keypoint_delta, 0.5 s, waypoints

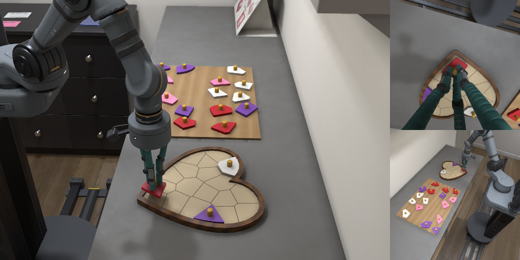R -110 756 878, 0 100 1, -80 -1 60, 14. Base. Camera 1622, 0 56 83, 100 0 0

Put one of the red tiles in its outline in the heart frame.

R501509499495499501504499494 B500500500
